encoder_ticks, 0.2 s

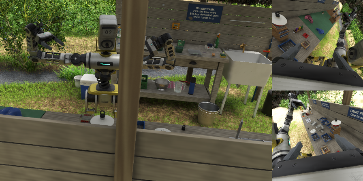R joints 29 90 28 101 -32 87 -23, 298 -310 549, 39 83 -39, 90 -43 -1, 110. L joints 110 59 -59 83 -36 95 -6, 385 213 546, 3 -85 -52, -87 -28 40, 110. Torso joints 419. Base. Camera 1856 70 1012, -89 9 -44, 7 99 8
2377,3077,2365,3199,1678,3037,1786,110,3295,2722,1374,2996,1633,3125,1979,110,419,0,0,2048

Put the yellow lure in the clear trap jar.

2370,3050,2357,3223,1635,3023,1794,70,3283,2749,1367,3025,1613,3112,1988,70,419,0,0,2048
